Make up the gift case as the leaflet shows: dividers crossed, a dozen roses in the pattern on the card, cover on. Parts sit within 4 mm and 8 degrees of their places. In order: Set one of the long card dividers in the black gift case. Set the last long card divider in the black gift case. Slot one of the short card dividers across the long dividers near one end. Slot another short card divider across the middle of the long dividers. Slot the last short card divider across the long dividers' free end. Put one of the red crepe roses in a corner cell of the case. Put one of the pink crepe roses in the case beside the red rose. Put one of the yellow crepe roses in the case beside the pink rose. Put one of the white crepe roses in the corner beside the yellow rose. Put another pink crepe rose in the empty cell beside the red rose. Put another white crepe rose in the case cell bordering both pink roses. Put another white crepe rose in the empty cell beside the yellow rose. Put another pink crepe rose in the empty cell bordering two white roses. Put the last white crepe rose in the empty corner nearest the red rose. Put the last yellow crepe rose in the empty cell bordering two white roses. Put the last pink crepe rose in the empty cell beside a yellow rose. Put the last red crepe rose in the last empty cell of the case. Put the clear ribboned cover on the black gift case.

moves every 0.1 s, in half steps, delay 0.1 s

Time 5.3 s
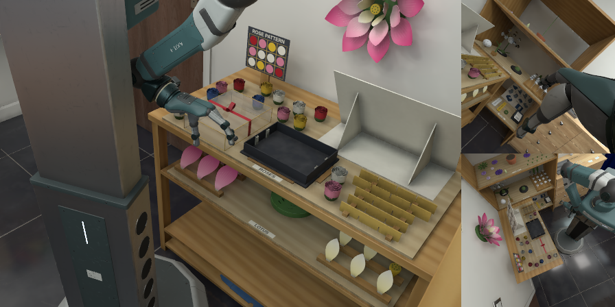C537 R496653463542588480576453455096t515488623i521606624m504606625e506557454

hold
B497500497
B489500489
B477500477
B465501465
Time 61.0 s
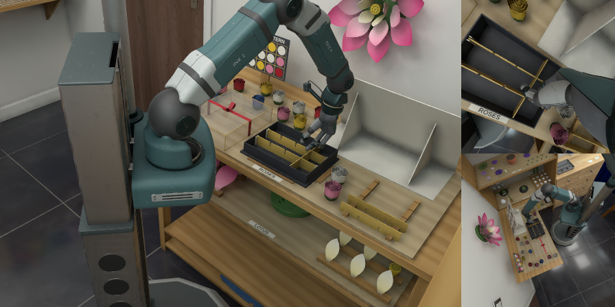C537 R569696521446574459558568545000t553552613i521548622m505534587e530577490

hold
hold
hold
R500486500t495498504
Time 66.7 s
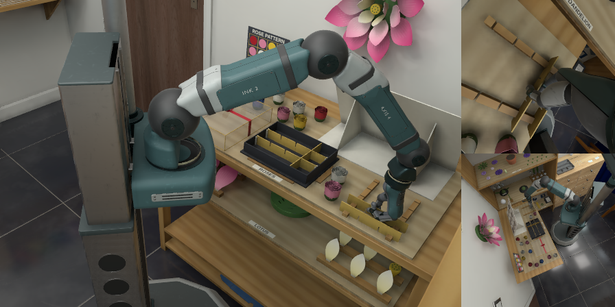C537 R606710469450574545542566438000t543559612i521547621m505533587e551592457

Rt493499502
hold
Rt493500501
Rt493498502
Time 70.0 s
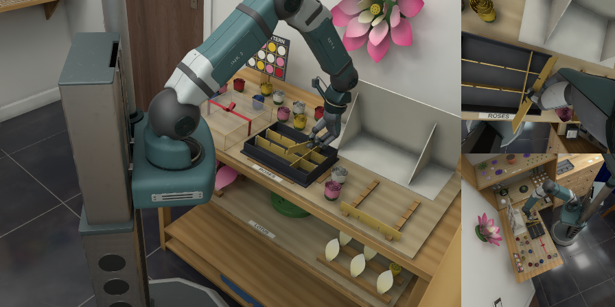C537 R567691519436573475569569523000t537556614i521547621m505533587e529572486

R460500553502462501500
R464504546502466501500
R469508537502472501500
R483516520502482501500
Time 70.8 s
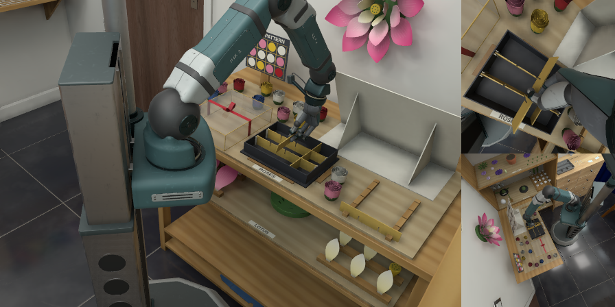C537 R558695531446572457557569545000t537556614i521547621m505533587e524575496

R500500500
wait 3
R499510502500502500500
R496522502
R496528502500502500500
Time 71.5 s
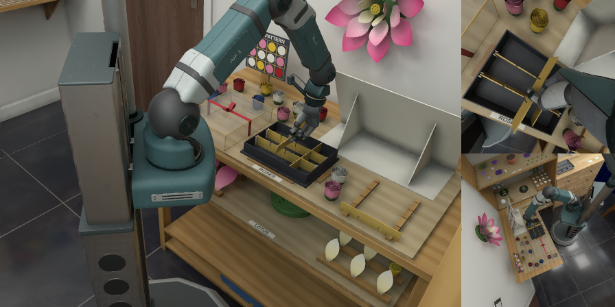C537 R558696531446573457557569545000t537556614i521547621m505533587e525576496

R499526502
R500524500
R500524500
R498522499
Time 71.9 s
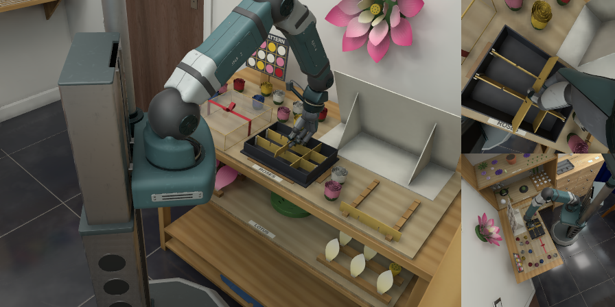C537 R557702531446573457558569544000t537556614i521547621m505533587e526579498

R500516500
R500512500
R500510500
R500508500
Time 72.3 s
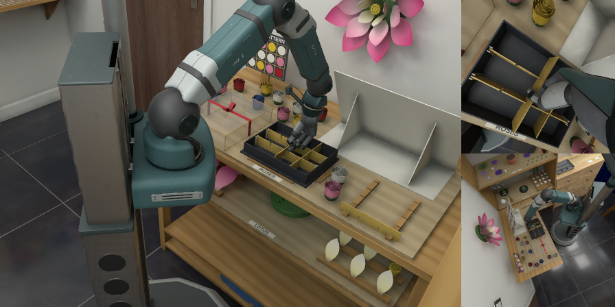C537 R557706531446573458558569544000t537556614i521547621m505533586e527581499

Rm500501502
Rm500502504
Rt494499501
Rt495499501
hold
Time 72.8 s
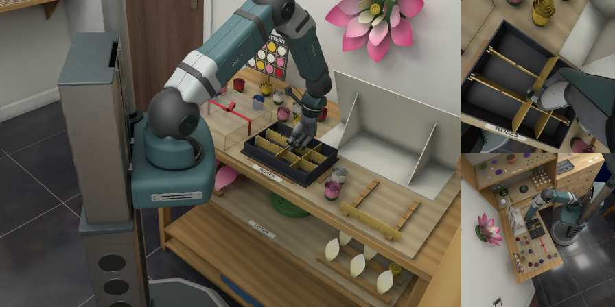C537 R557706532446573458558568544000t537556614i521547621m506532587e527581499

Rm501503501
hold
hold
hold
Rt504493503i500501500m499501502
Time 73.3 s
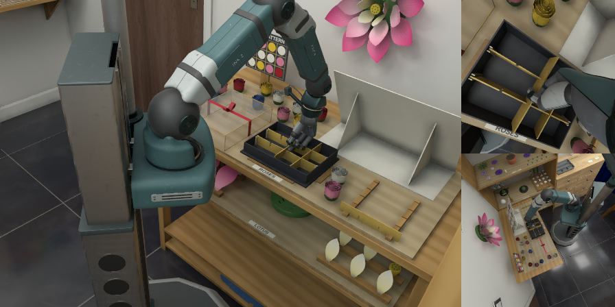C537 R557706532447573458558568544000t537556613i521546621m507533585e527581499

Rt504490505i500500499m499502503
Rt504489505i500500501m499502504
Rt504494502i500500501m499502504
Rt505501498
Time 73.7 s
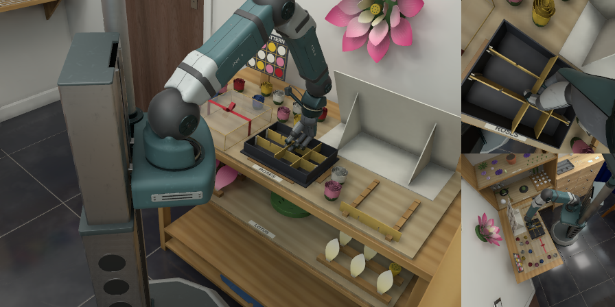C537 R557706531446573458558568544000t541549617i521546621m506532586e527581499

Rt505505496m499503502
Rt506504497m500502501
Rt506503498
Rt505502498
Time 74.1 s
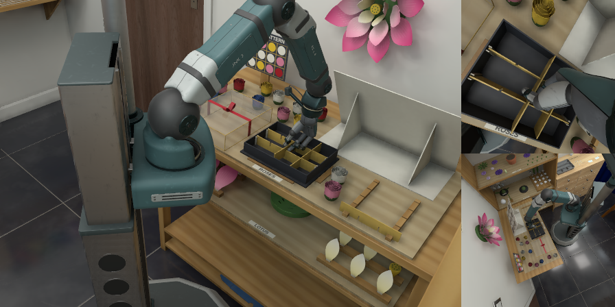C537 R557706531446573458559568544000t546549616i521546622m505532587e527581499

Rt506501498
Rt506499498
Rt504500498m500501501
R500502500
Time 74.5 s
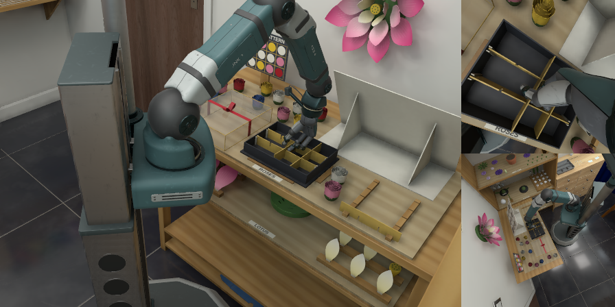C537 R557706531446573458558568544000t555550613i521546622m505532587e527581499

R501496498t500501499
R503488495499500502500t500501499
R503470495
R501456498t498500502
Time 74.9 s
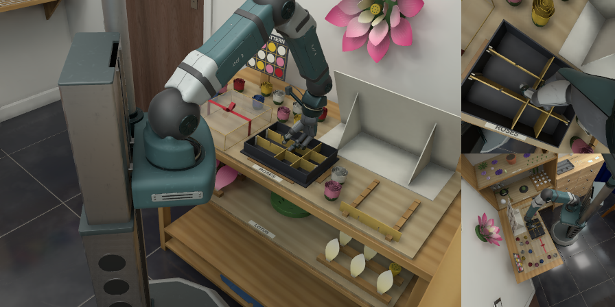C537 R557705531446573458558568544000t557551611i521546622m506533587e527581499

R500456500t498500502
R500468500t498500501
R500484500t498501500
hold
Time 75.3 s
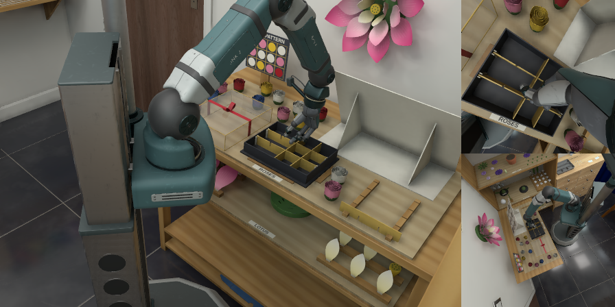C537 R557697531446573458558568544000t555551613i521546622m505533587e525576496

Rt500501500
hold
hold
R500486500t494497504
R502472497500502500500
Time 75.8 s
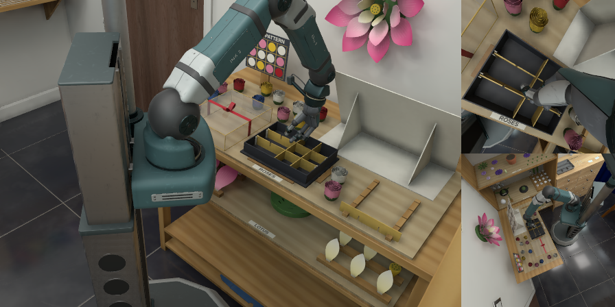C537 R557696531446573458558569544000t554552613i521546622m505533588e525576496

R510470483500510500500
R519478467498520499500
R530488453497530501500
R533494443497536501500
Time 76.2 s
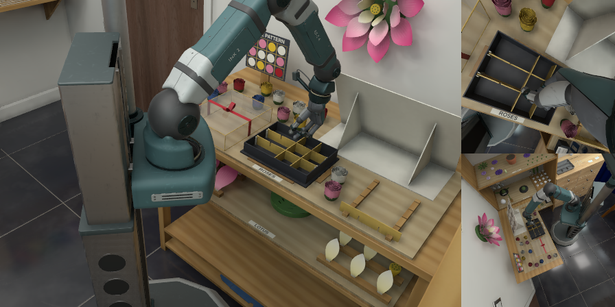C537 R559691528443573462561569539000t548549616i521546622m505533588e524572492

R536498438498538499500
R537500436498538499500
R536500438497538501500t500500501
R536500438497538501500
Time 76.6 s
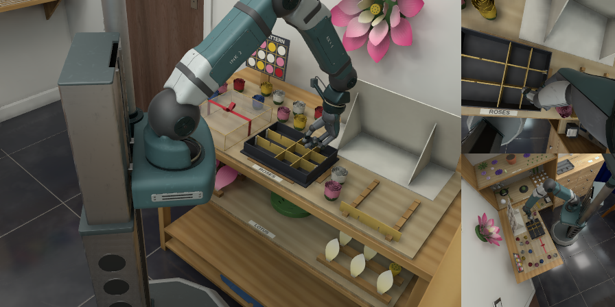C537 R568690514434572479570569518000t548549616i521546622m505533588e528571485

R535500437498540499500
R534500439498540499500
R534500439498538499500
R534500439497538501500
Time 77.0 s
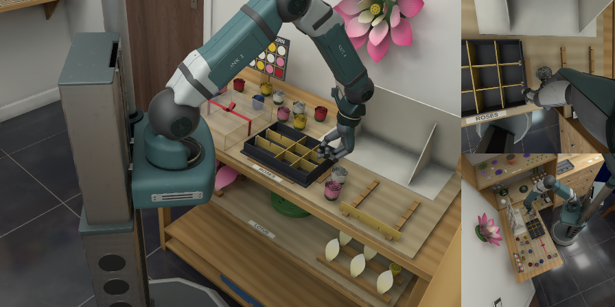C537 R575690501431572497572569496000t548549618i521546622m505533588e531570477

R535500437497538501500
R535500437497538501500
R535500437498538499500
R535500437498538499500
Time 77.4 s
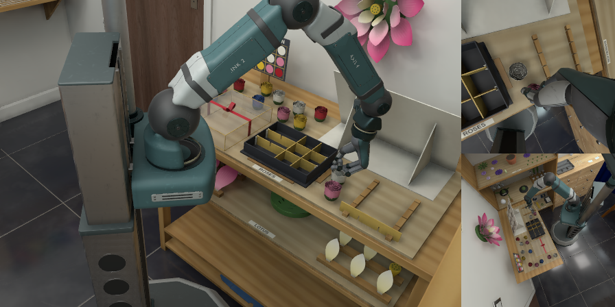C537 R582690490432572513569569477000t548549617i521546622m505533588e535571469

R536500435497538501500
R536500435497540501500
R536502435497540501500
R536504435497538501500
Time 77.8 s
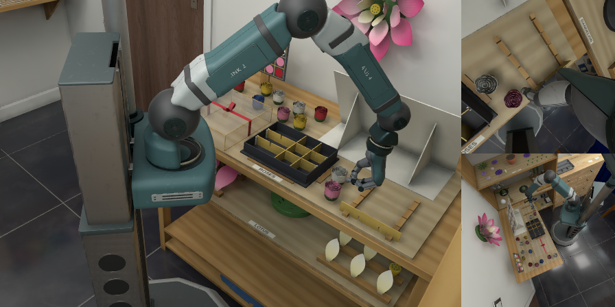C537 R590690475439573532557568455000t548549617i521546622m505533588e538572461

R536512435497536501500
R533520440498534499500
R522530459498524499500
R512532479498514499500
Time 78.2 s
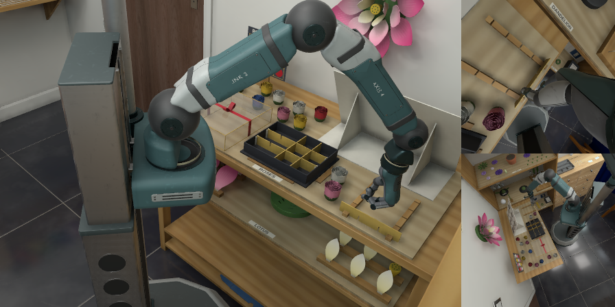C537 R598693462449573545544567440000t548549617i521546622m505533588e542576453

R506522494
hold
hold
hold
hold
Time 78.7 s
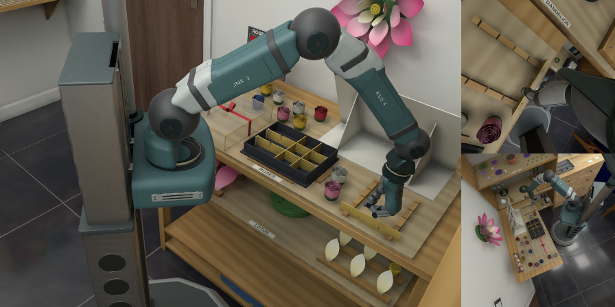C537 R599697461451574547542567438000t548549617i521546622m505533588e544579452

Rt497507496i500501499m500501500
Rt496510494
Ri500501500m500500499
hold
hold
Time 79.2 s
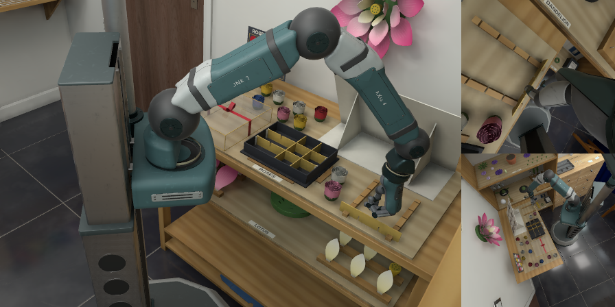C537 R599697461451574546542567438000t544558613i521547621m505534587e544579452

Rt500501500
hold
hold
Rt499500500
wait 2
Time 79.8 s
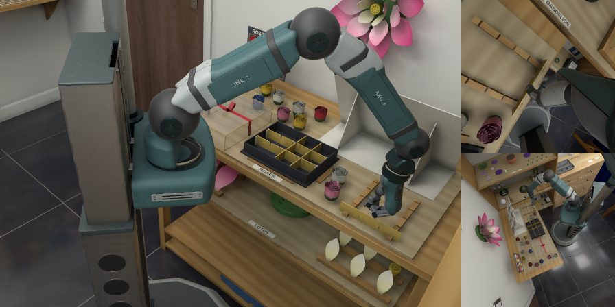C537 R599697461451574546542567438000t543560612i521547621m505533587e544579452

R498514499
R498530499
R498546499
R498552499
